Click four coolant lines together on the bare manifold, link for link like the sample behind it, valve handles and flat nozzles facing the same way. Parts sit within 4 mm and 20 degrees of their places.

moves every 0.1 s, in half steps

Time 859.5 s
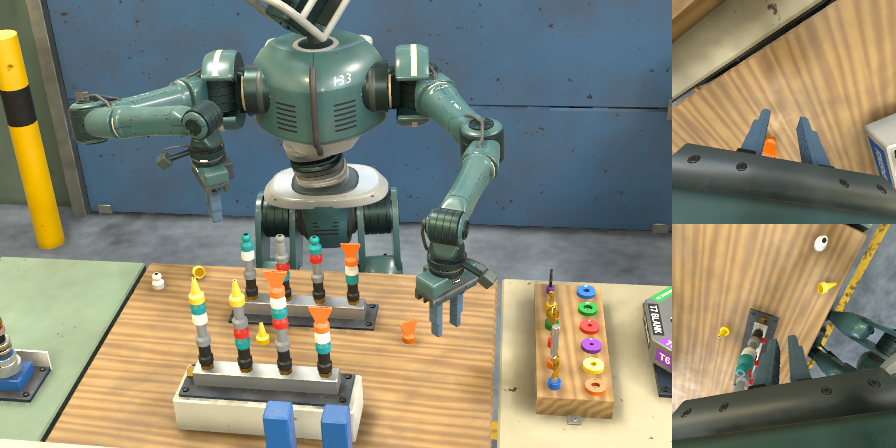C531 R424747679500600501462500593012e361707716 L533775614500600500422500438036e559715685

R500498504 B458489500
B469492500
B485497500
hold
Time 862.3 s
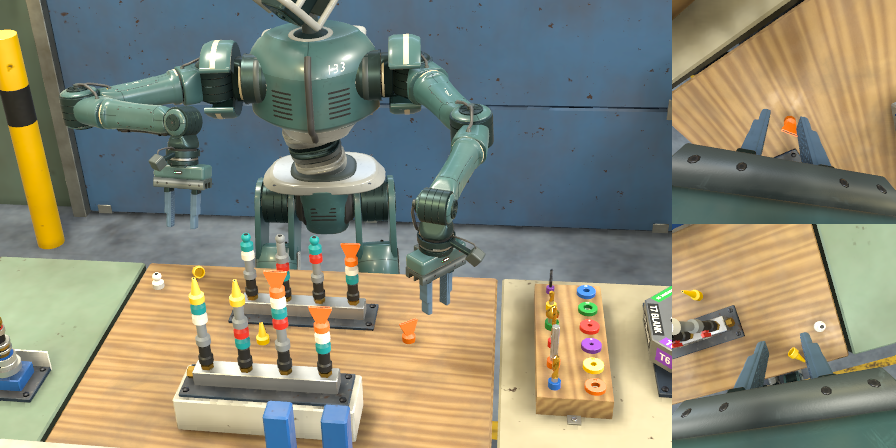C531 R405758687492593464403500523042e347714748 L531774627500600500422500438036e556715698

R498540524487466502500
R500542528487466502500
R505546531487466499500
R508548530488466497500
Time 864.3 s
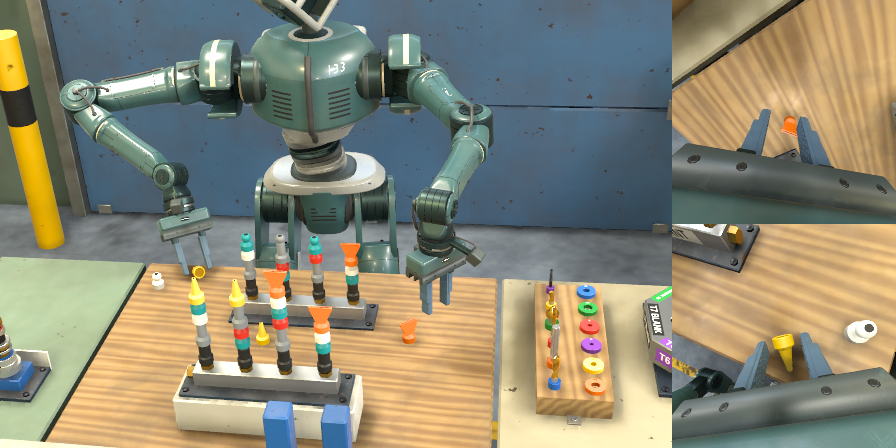C531 R407794698524581447408501460038e341721772 L531774627500600500422500438036e556715698

R500504500500500500462
hold
hold
hold
R500500500502502501500
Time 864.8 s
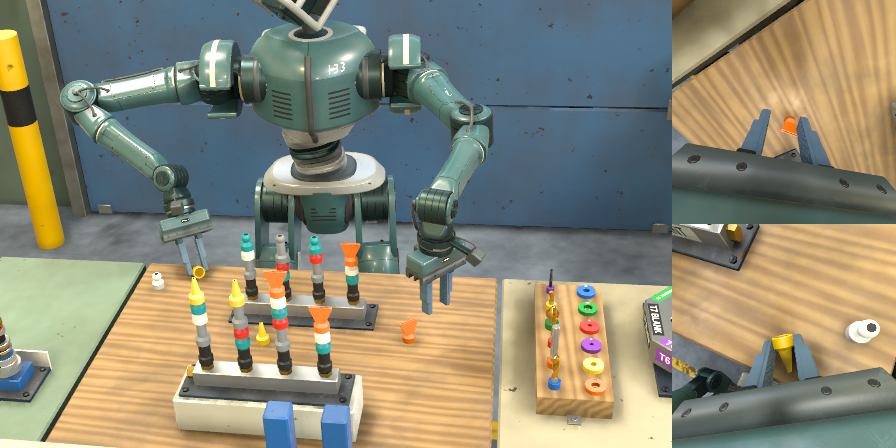C531 R407794698524581447408501460025e341721772 L531774627500600500422500438036e556715698

R497494501510512506500
R497486501523522509500e507502460
R498482499531530511500e508498442
R500484500536534509500
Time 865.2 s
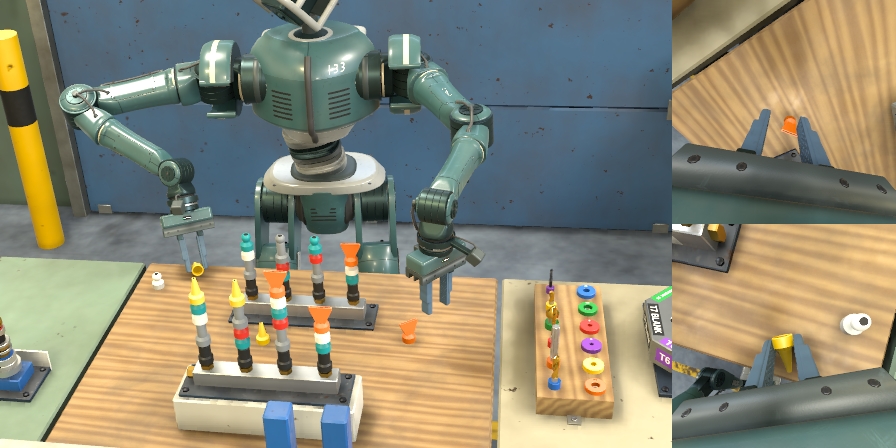C531 R407792698513589456404501474025e342722765 L531774627500600500422500438036e556716698

R503488502539536509500
R507488500540536507500
R511490497539534504500
R514494496541534501500
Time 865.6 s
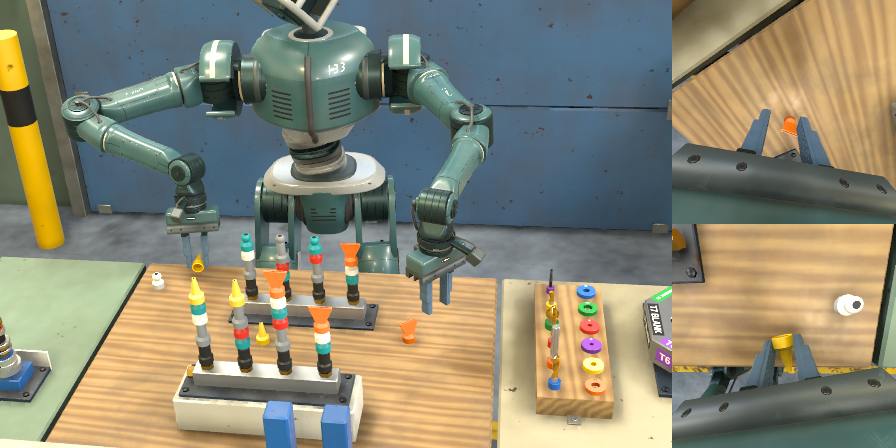C531 R408790698501598481400500499025e346722749 L531774627500600500422500438036e556715698

R516496496540536498500
R519498495539536497500
R523498492538536494500
R523500492538534490500
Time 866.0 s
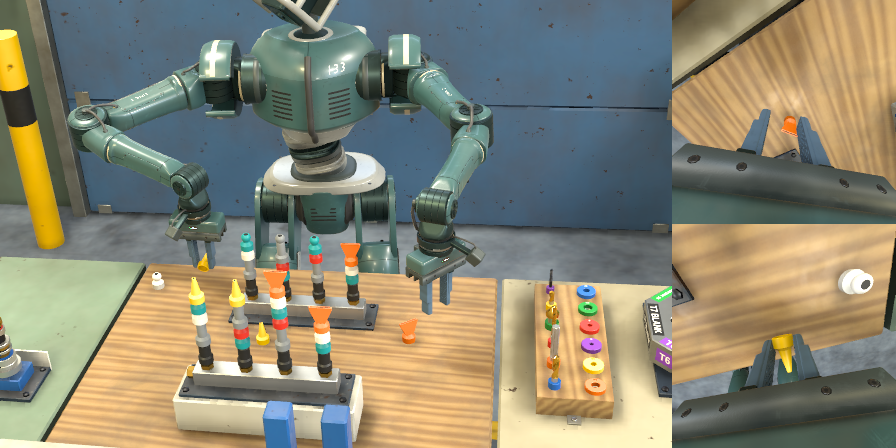C531 R412789697502599510403500525025e353723738 L531774627500600500422500438036e556715698

R523502492536536486500
R526504492535536483500
R527504490535536483500
R527504490534536481500
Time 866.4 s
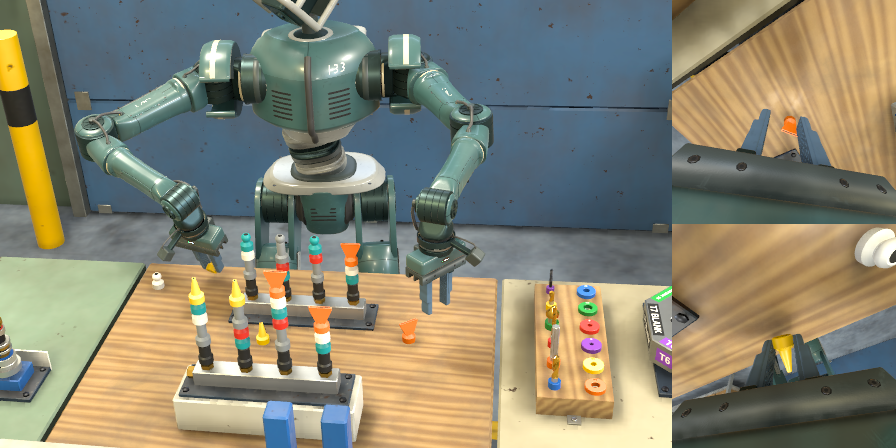C531 R417789695519592533413500549025e358726732 L531774627500600500422500438036e556715698

R527504490533536480500
R526504492532536477500
R524504491528536475500
R522504490528536472500e501520505
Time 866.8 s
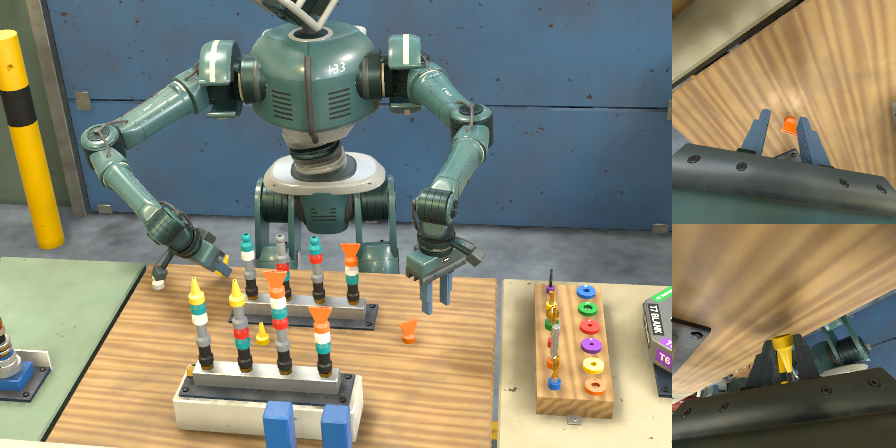C531 R423790693544578545429500570025e360732731 L531774627500600500422500438036e556715698

R519502490524536470500
R518500492522534469500
R515500495520532470500
R510500494517528475500
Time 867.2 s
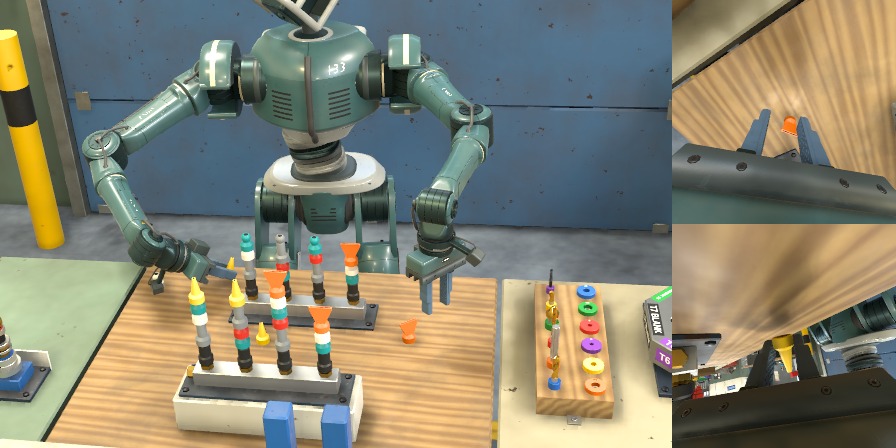C531 R427790691570557542448500586025e359737734 L531774627500600500422500438036e556716698

R505500496509516484500
hold
hold
R501500503500500500500
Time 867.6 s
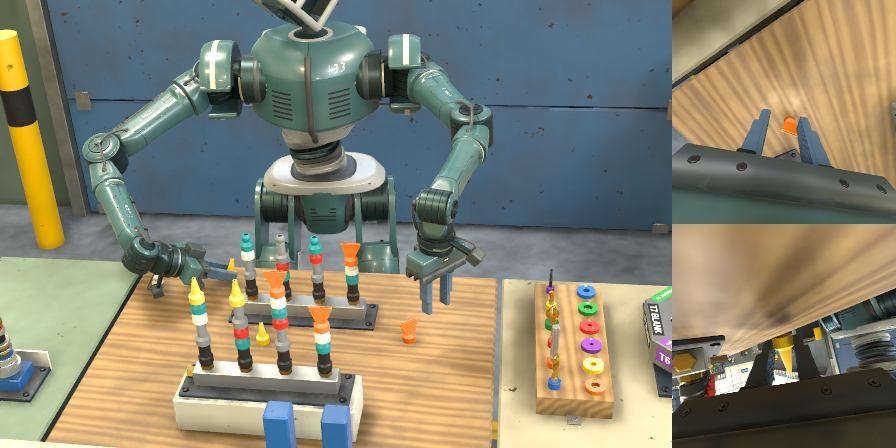C531 R427790691577550539455500589025e359739735 L531774627500600500422500438036e556716698

hold
R500500500
hold
R500508500
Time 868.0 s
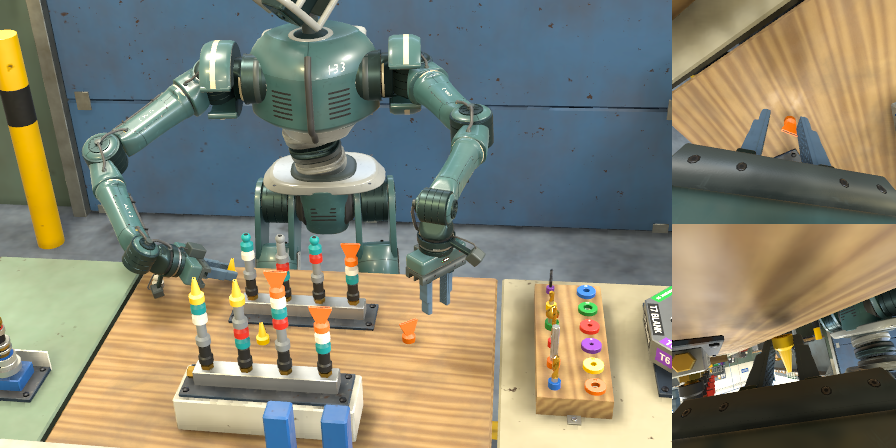C531 R427790691577550539455500589025e358739735 L531774627500600500422500438036e556716698

R499518502
R499518502
R500512500
hold
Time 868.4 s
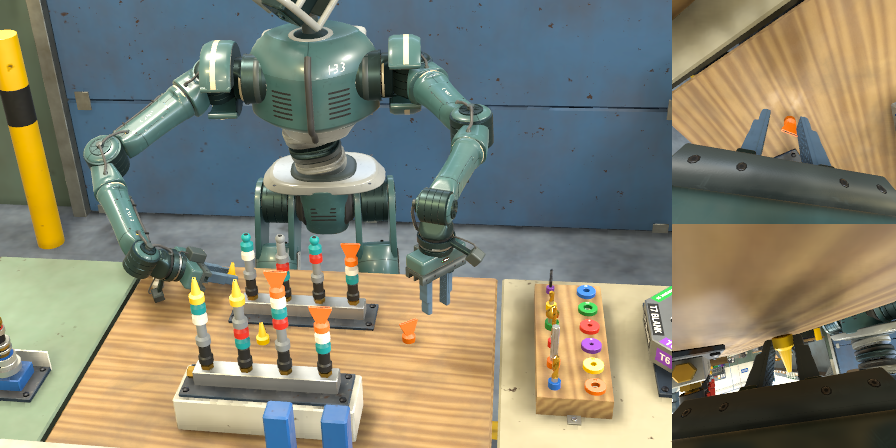C531 R427793691577550539455500589025e359740735 L531774627500600500422500438036e556716698

R500502500502500501517
hold
R500500500500500500500
hold
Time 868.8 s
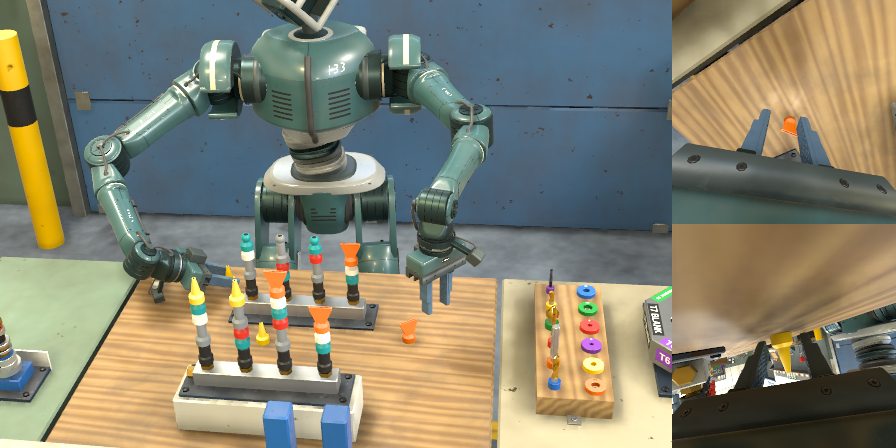C531 R427793691577550539455500589042e359740735 L531774627500600500422500438036e556716698

R498498499499500502500
R498488499494500510500
R498478499488500521500
R498472499484500528500
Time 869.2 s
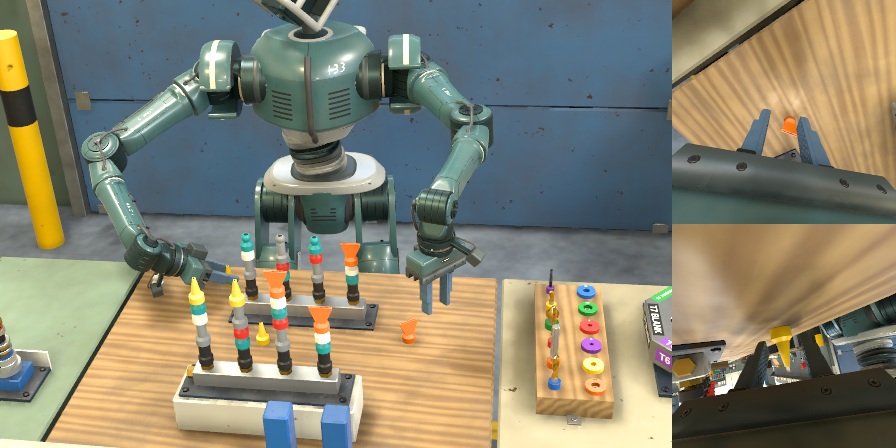C531 R427791691573557537455500589042e358737736 L531774627500600500422500438036e556716698

R498470499484500532500
R498472499483500534500
R498476499483500534500
R501480498483500534500
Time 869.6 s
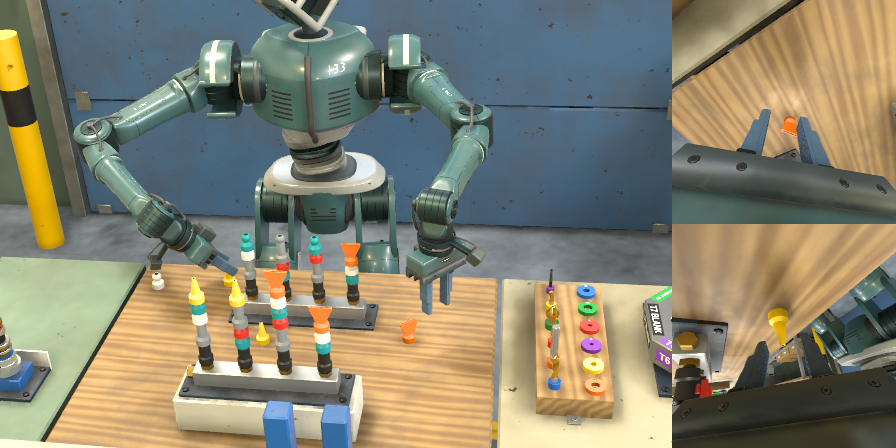C531 R427786691557577529455500589042e355729736 L531774627500600500422500438036e556716698

R501482498483500534500
R502486501483500534500
R500490500483500534500
R500494500483498534500e512472479
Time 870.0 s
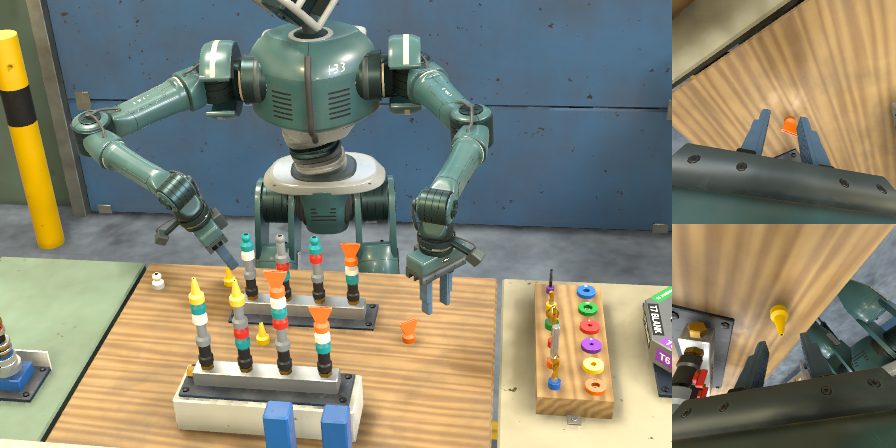C531 R427782691536592518455500589042e355723734 L531774627500600500422500438036e556716698

R500496500483498534500
R498498499483500534500
R497500498484500532494
R495502497486500529500
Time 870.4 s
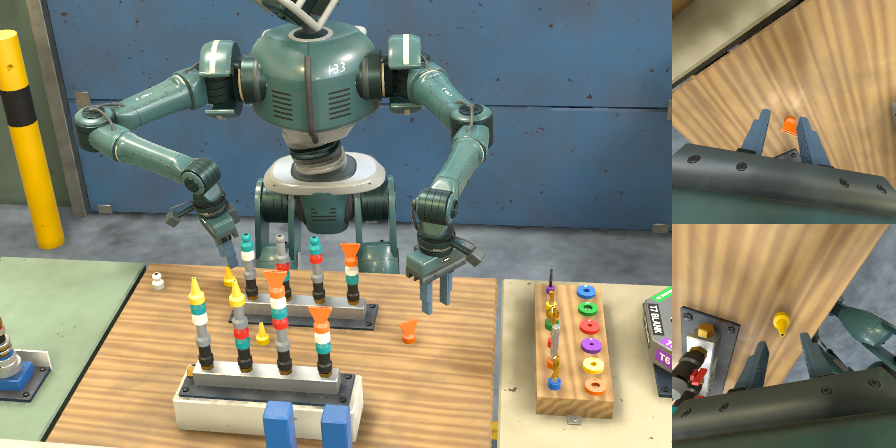C531 R427782691512599506455500589040e359719729 L531774627500600500422500438036e556716698

R495504497486500524500
R497504498491500516500
hold
hold
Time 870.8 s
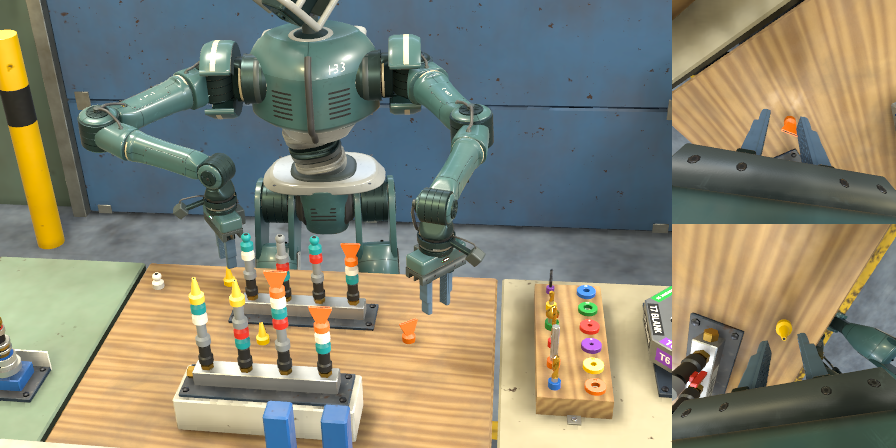C531 R426783690500600500455500589036e361718726 L531774627500600500422500438036e556715698

hold
hold
R497528501
R496552500
R497550501
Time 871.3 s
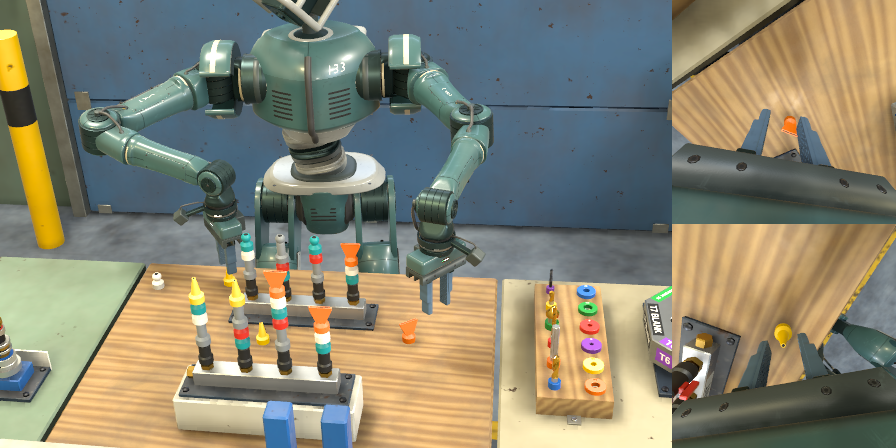C531 R425788690500600500455500589036e361720727 L531774627500600500422500438036e556716698

R500530500
R500514500
hold
hold
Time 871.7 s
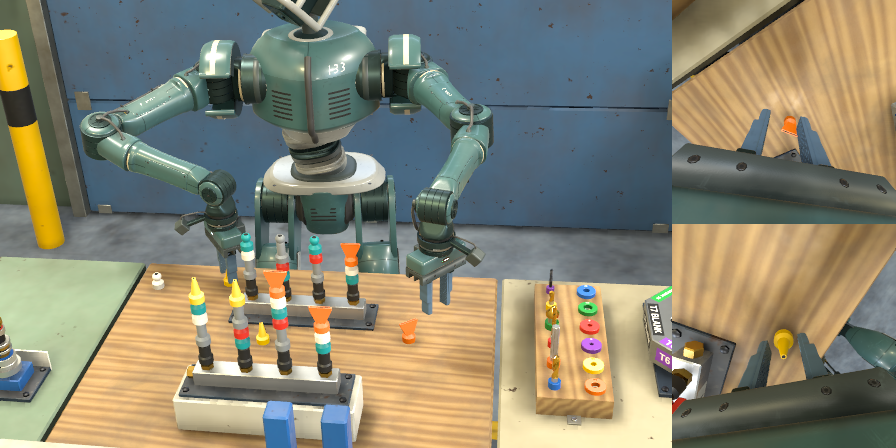C531 R425792690500600500455500589036e362722726 L531774627500600500422500438036e556716698

R500500500500500500477
hold
hold
hold
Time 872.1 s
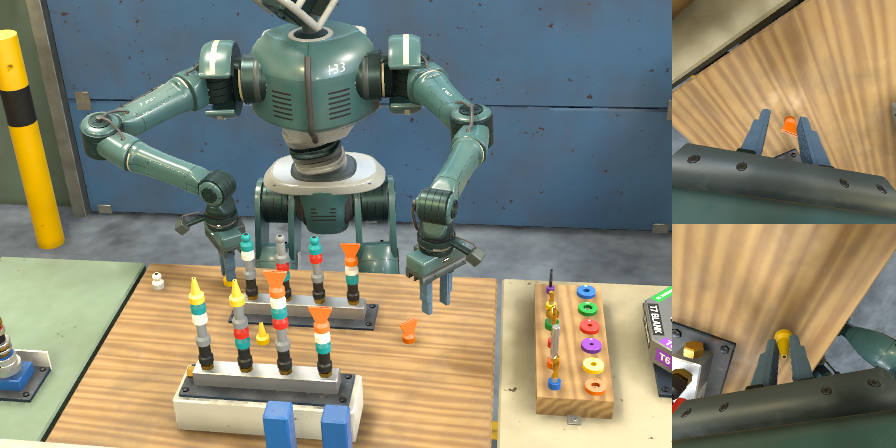C531 R425792690500600500455500589015e362722726 L531774627500600500422500438036e556716698

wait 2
R500496500500500500497
R501476498
R502452497
R504426493e499458497
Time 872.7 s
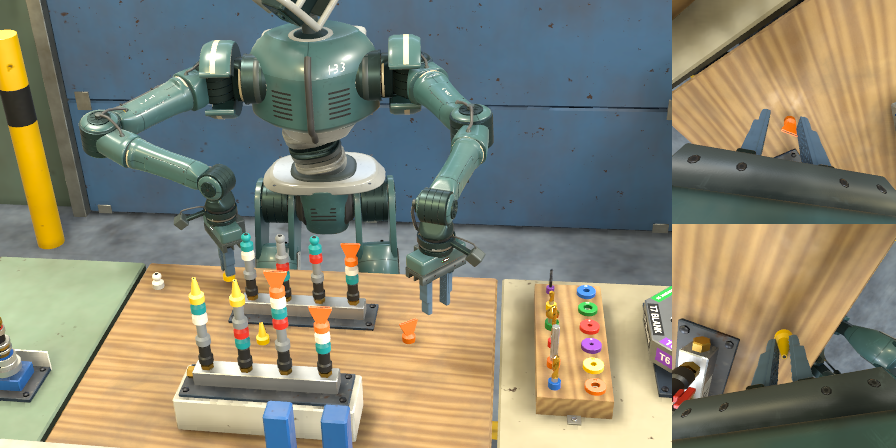C531 R425787690500600500455500589015e361720726 L531774627500600500422500438036e556716698

R507408488e504454493
R512398479e511454488 Le502498501
R513404473
R518406464
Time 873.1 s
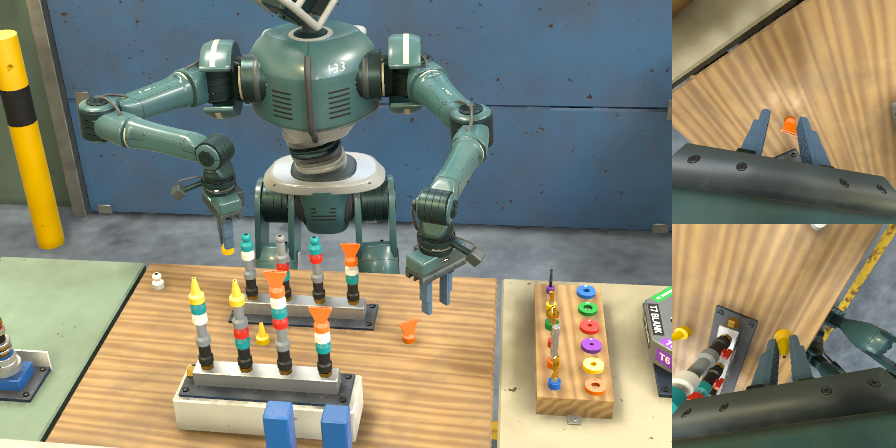C531 R427767686500600500455500589015e363711724 L531775627500600500422500438036e556715698

R522410457
R526414450
R530422444
R535430435
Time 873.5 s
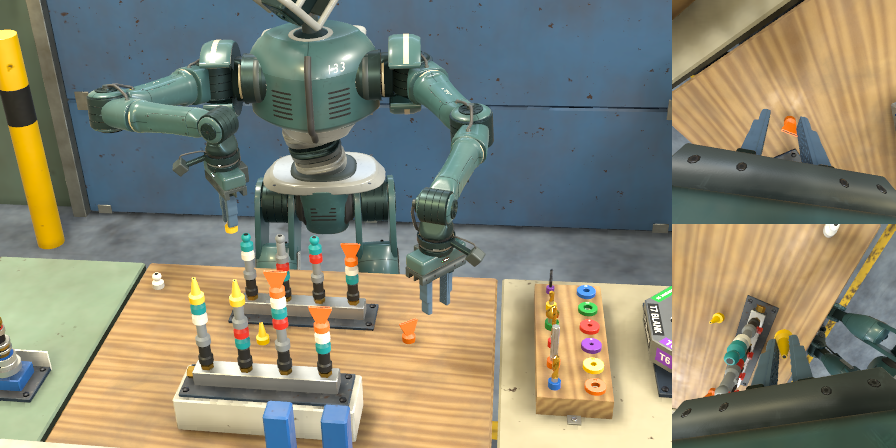C531 R433749676500600500455500589015e371703718 L531774627500600500422500438036e556715698

R539440432
R535456439
R527472453499500502500
R514488471
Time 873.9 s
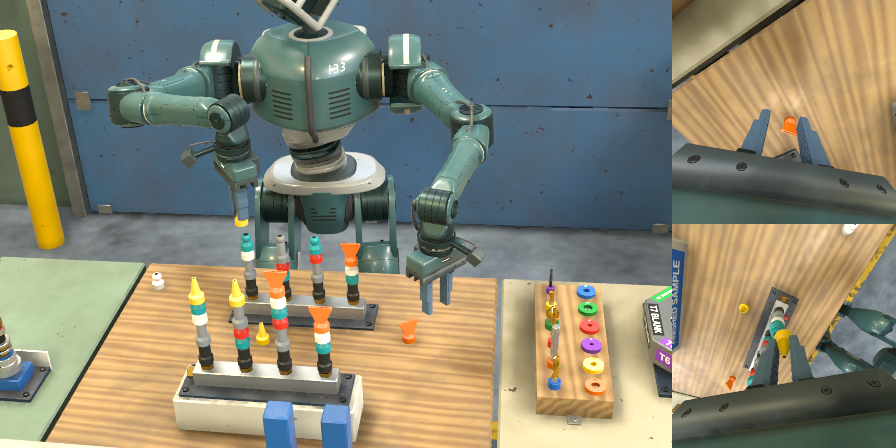C531 R440739664500600501455500589015e384698712 L531774627500600500422500438036e556715698

hold
hold
R499500502
R500502500500500500493
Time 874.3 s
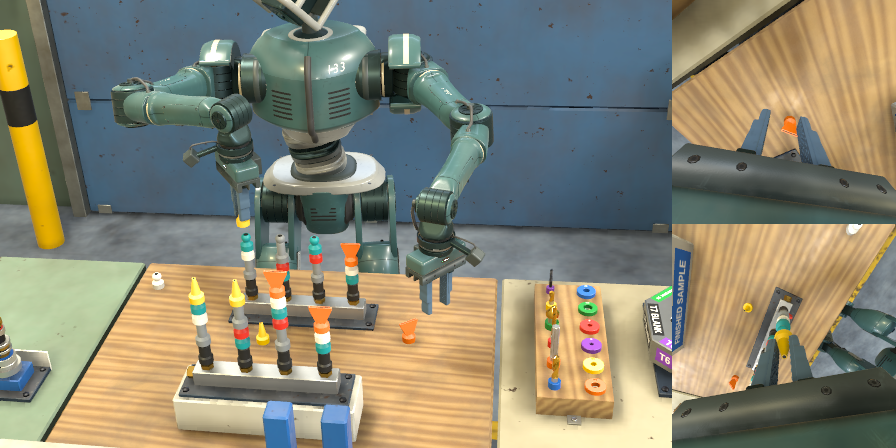C531 R440739662500600500455500589015e385698711 L531774627500600500422500438036e556715698

R501516498500500500493
R503534499500500500493
R502538501
R500532500
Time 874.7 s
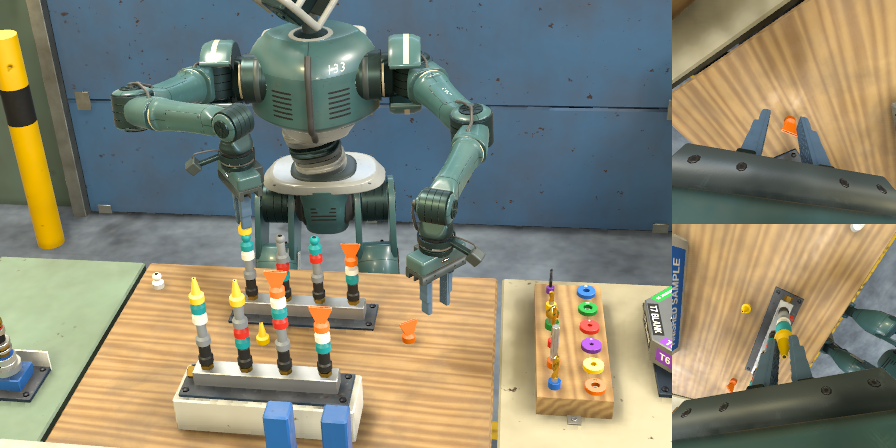C531 R441744662500600500455500589014e385700711 L531774627500600500422500438036e556715698

R500528500
R500524500
R500520500
R500524500
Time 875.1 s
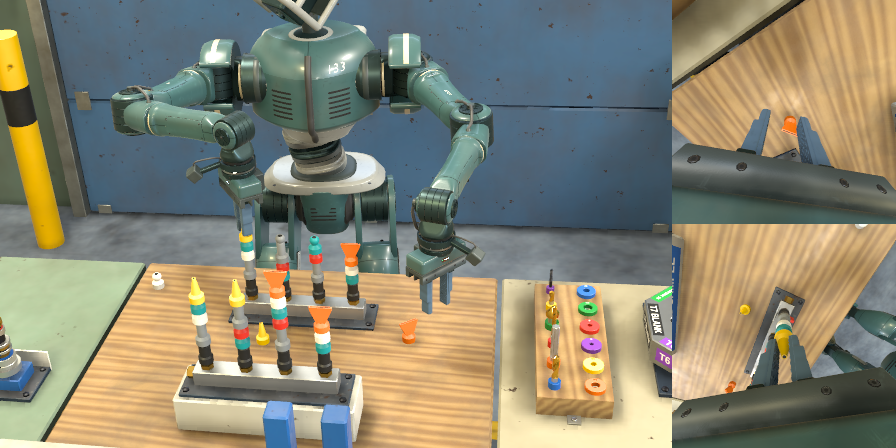C531 R441747662500600499455500589014e384702710 L531774628500600500422500438036e556715698

R500530500
R497534501
R497534501
R498532499
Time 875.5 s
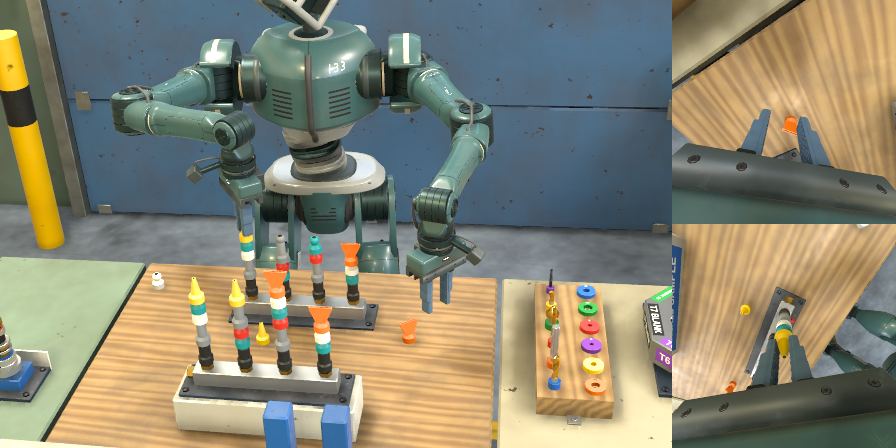C531 R441748662500600499455501589014e384702711 L531774628500600500422500438036e556715698

R498516499e499498502
R498500499
R498496499
hold
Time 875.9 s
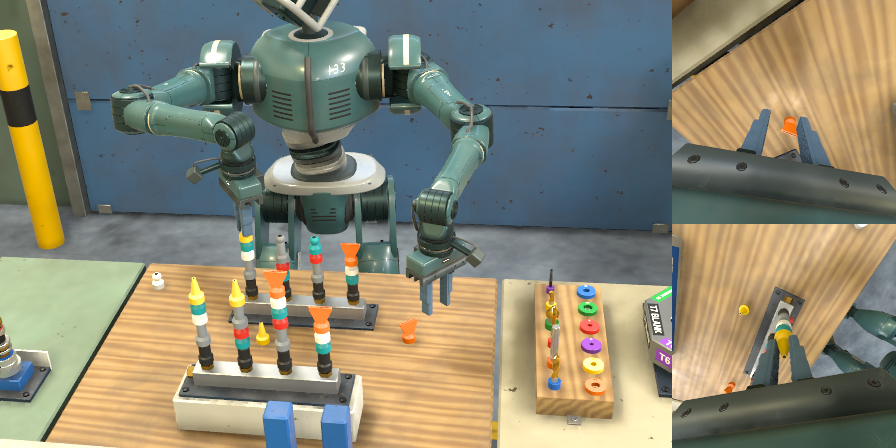C531 R441748662500600501455499589014e385701711 L531775627500600500422500438036e556715698

hold
R500496500
R500500500
hold
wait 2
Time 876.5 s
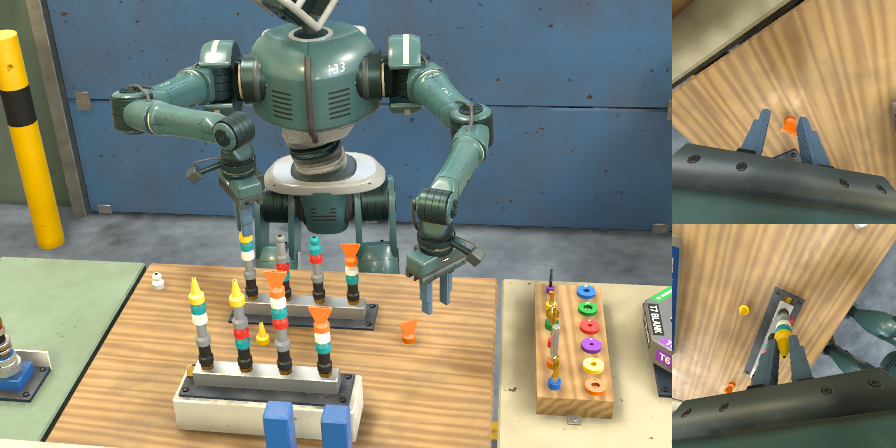C531 R441748662500600500455500589014e385701711 L531774627500600500422500438036e556715698

R500500500500500500522
hold
hold
hold
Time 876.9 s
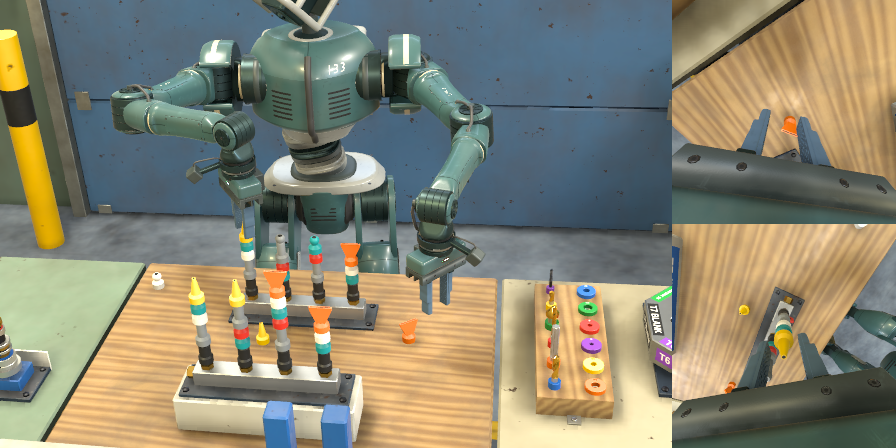C531 R441747662500600500455500589036e384701711 L531774627500600500422500438036e556715698

R498500499
R478496494
R450494487
R413502487
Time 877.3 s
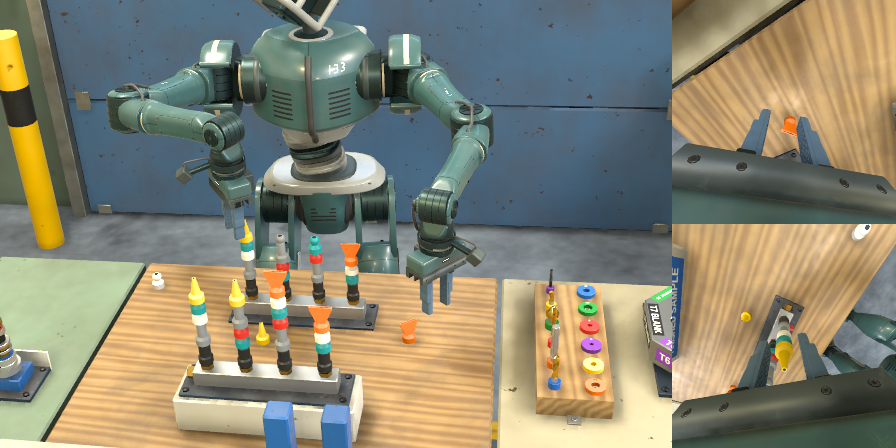C531 R434747661500600500455500589036e382701712 L531774627500600500422500438036e556715698

R387516492
R375532509
R377540526
R388548546
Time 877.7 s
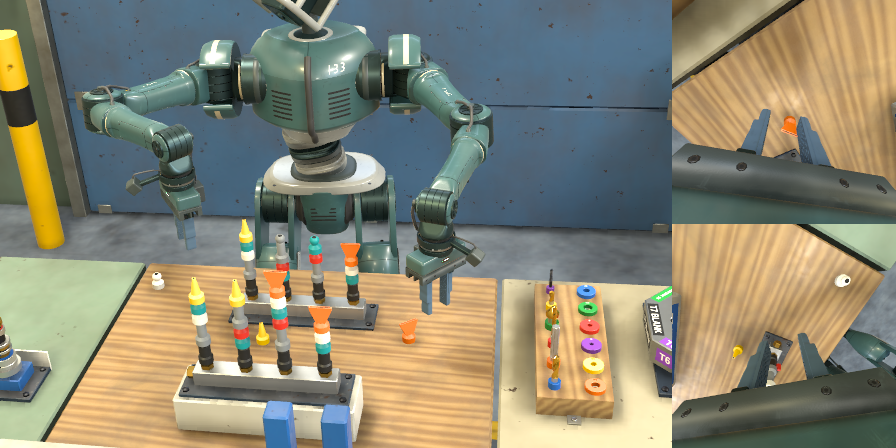C531 R408754664500600500455500589036e366706722 L531774627500600500422500438036e556715698

R399556559
R413564575
R425572582
R442584584
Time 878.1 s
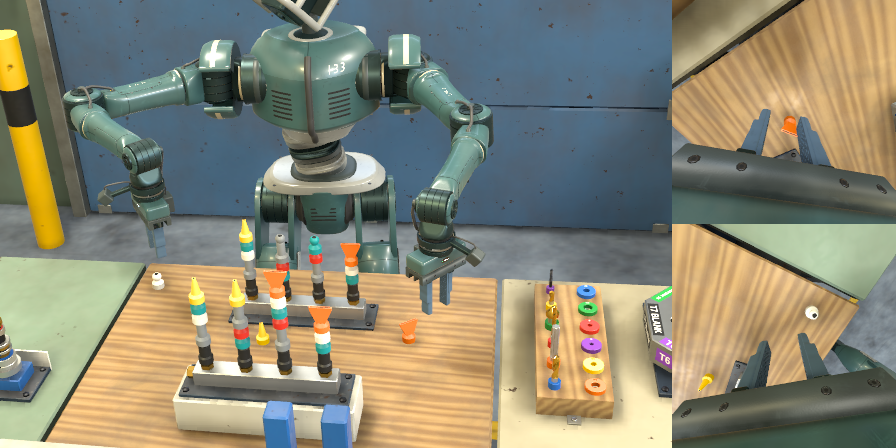C531 R391768679500600499455500589036e351712740 L531774627500600500422500438036e556715698

R458592582501500498500
R474588561
R486576536e489516526
R496548514e497502505
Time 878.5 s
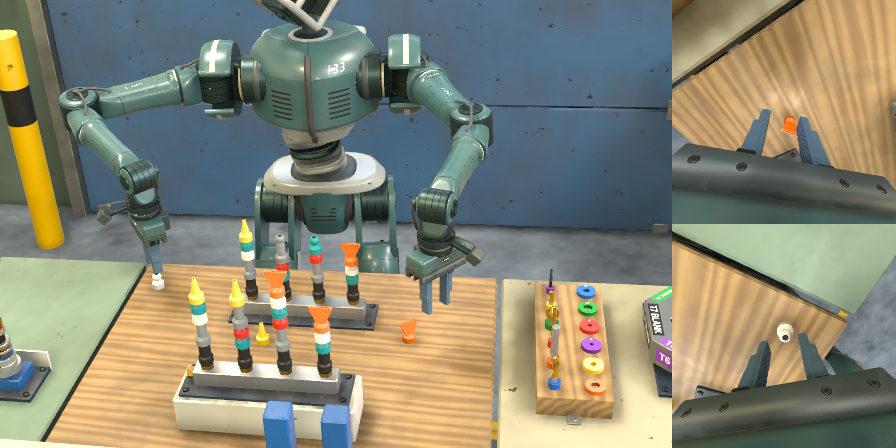C531 R386785690500600500455500589036e345717752 L531774627500600500422500438036e556715698

R500520504
hold
hold
R500516500e504494493
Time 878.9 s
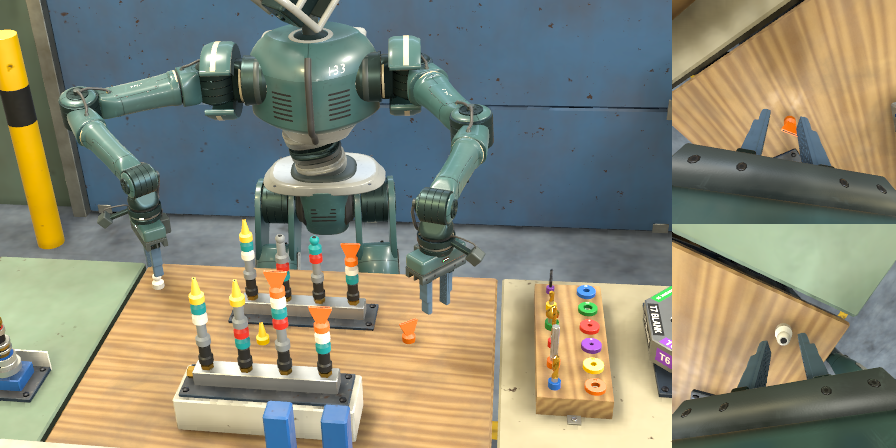C531 R386786690500600500455500589036e345717752 L531774627500600500422500438036e556716698

R500532500
R500534500
R500526500
R500512500
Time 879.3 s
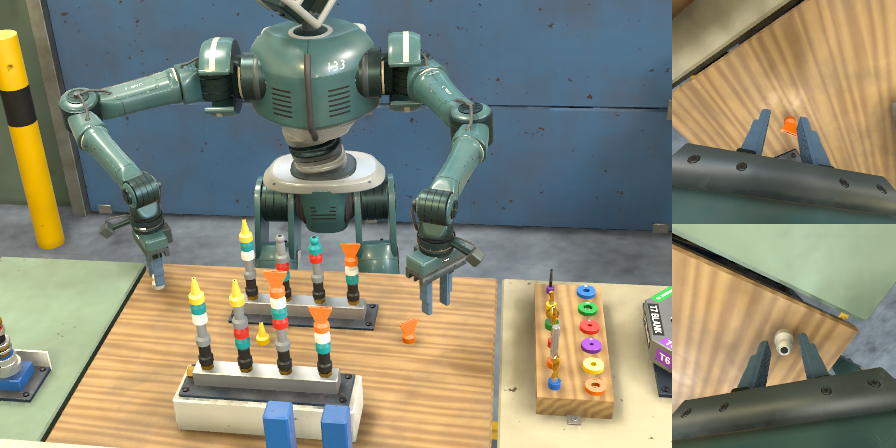C531 R386792690500600500455500589036e346717750 L531775627500600500422500438036e556715698

hold
hold
R500498500500500500479
hold
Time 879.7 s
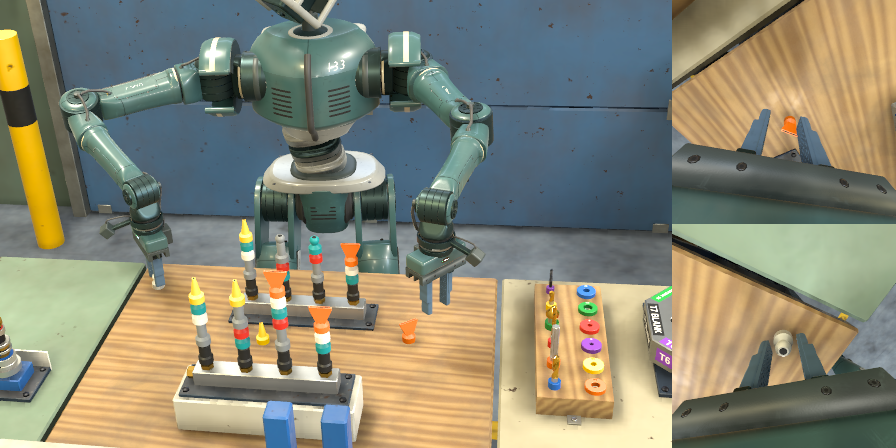C531 R386792691500600500455500589029e346717751 L531774627500600500422500438036e556715698

hold
hold
R501496498
R504476498
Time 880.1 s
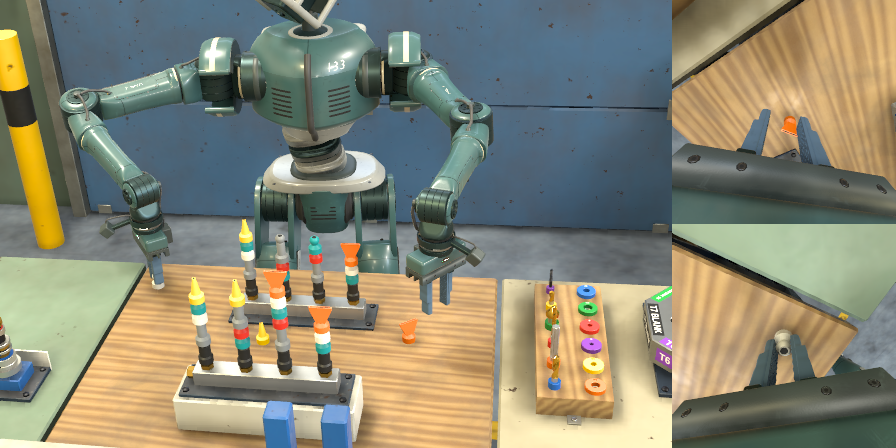C531 R386792690500600500455500589018e346717751 L531774627500600500422500438036e556715698

R510452499500500500496
R527428497
R545414494
R563412490
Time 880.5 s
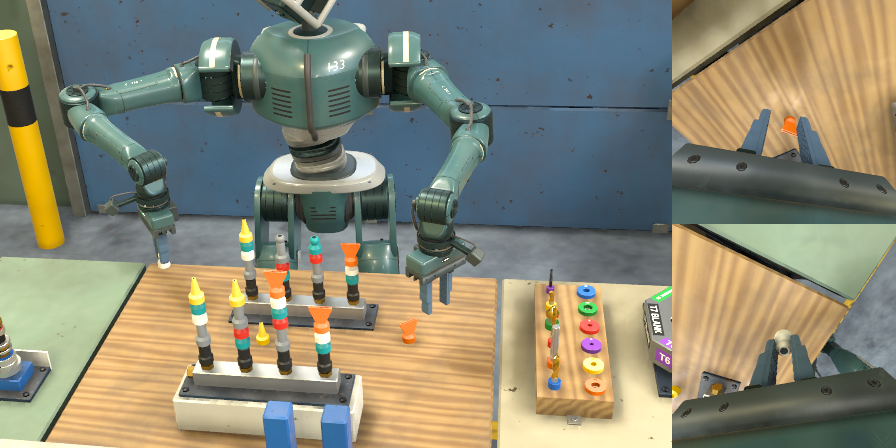C531 R393776690500600500455500589018e346714749 L531774627500600500422500438036e556715698

R574422487e527468449
R583432483
R587438481
R592444477
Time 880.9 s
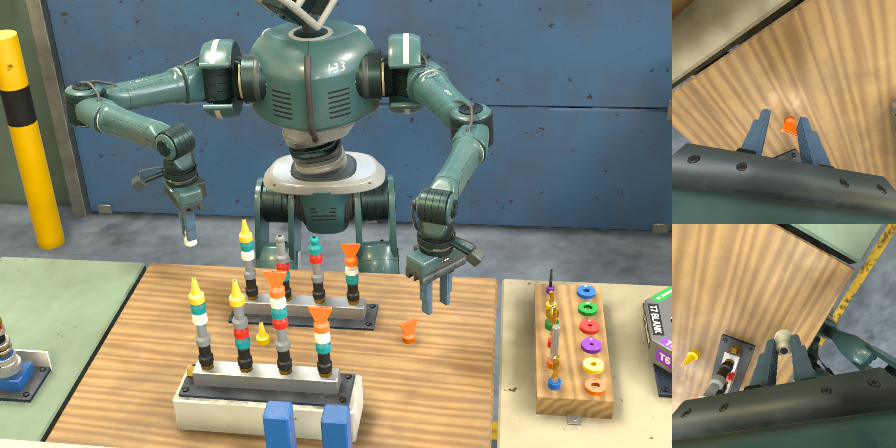C531 R411762686500600500455500589018e353708737 L531774627500600500422500438036e556715698

R593450475500500500500
R596454470
R597456468
R596460465
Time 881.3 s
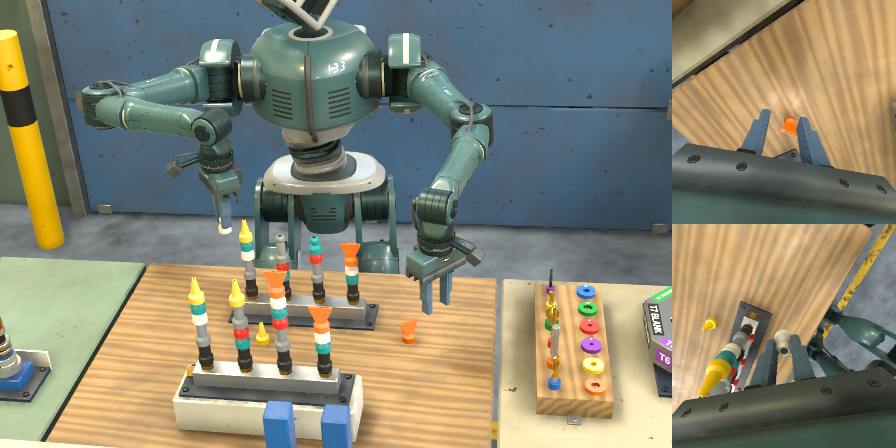C531 R431752680500600501455500589018e366703722 L531774627500600500422500438036e556715698

R595462463
R597466459
R597468456e590474455
R593472454
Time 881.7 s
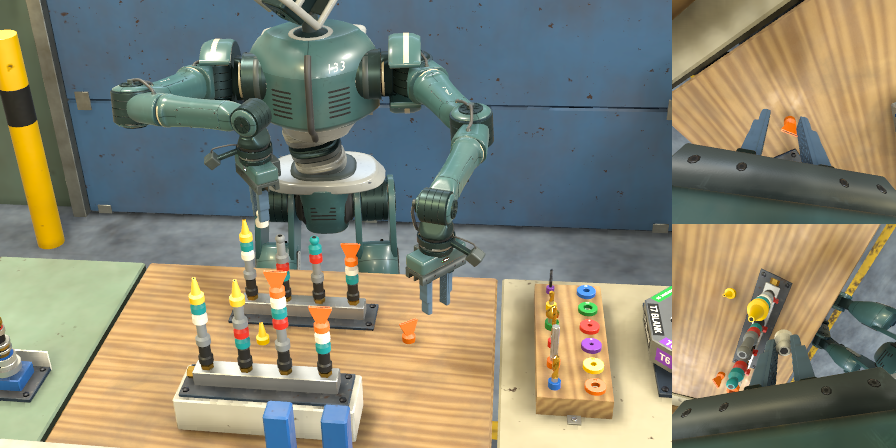C531 R451745671500600501455499589018e385698711 L531774627500600500422500438036e556715698

R592472452497500501500
R593476447
R589478445
R574484452
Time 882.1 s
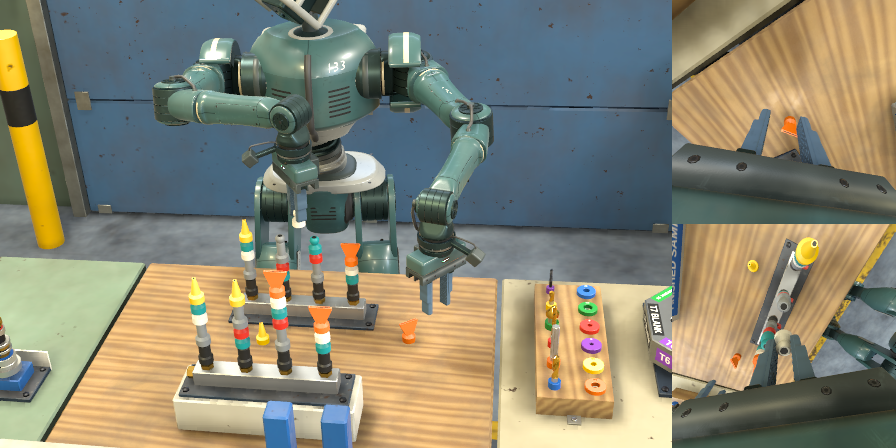C531 R470740660500600501455499589018e408695705 L531774627500600500422500438036e556715698

R554490462
R527496477
R509500489
hold
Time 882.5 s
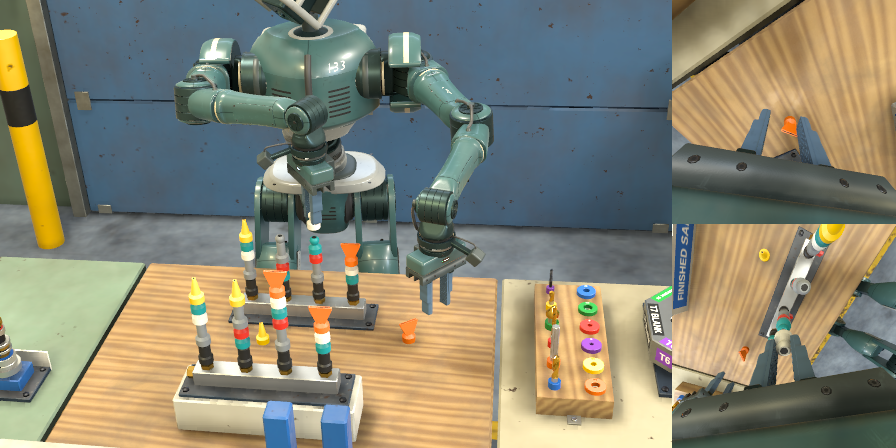C531 R475739656500600500455500589018e419695704 L531774627500600500422500438036e556715698

hold
R499518502500500500490
R499534502
R497540501
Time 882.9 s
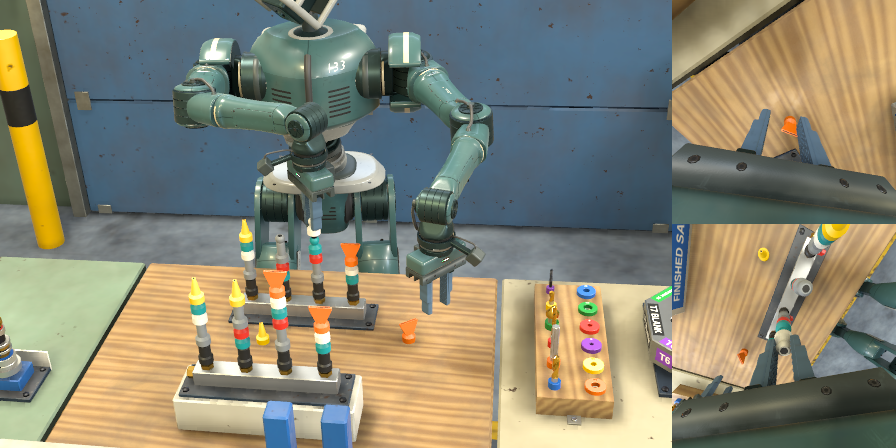C531 R475743656500600500455500589017e418697704 L531774627500600500422500438036e556715698

R500534500
R502526501
R500522500
R498520499
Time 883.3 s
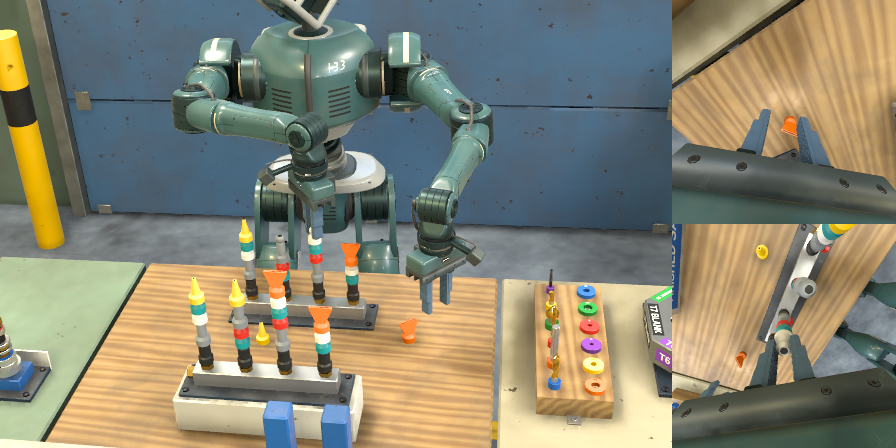C531 R475747656500600500455500589017e417699703 L531774628500600500422500438036e556715698

R498526499
R500532500
R498534499
R498536499
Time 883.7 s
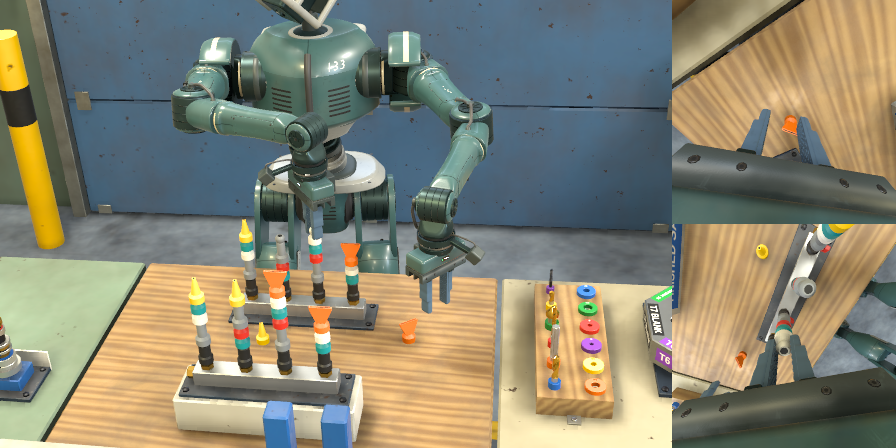C531 R475748657501600499455501589017e417700703 L531774628500600500422500438036e556715698

R498534499
R498518499
R498502499
R499498497
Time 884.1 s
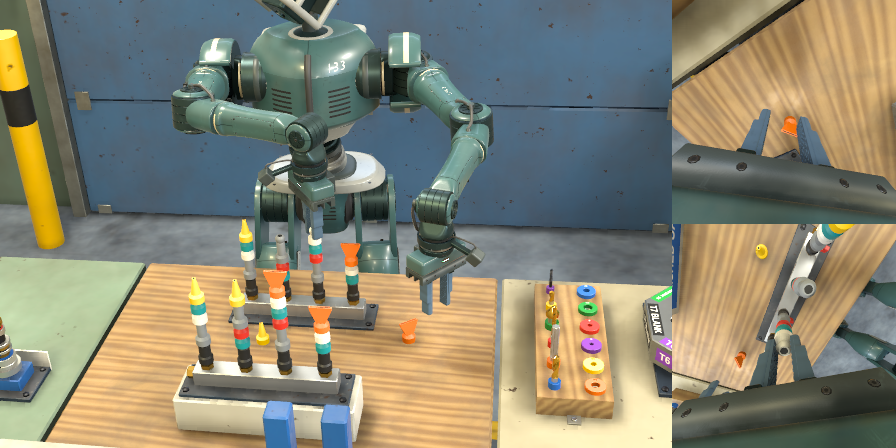C531 R475748657500600500455500589017e417700703 L531775627500600500422500438036e556715698

hold
hold
hold
R498498499500500500518
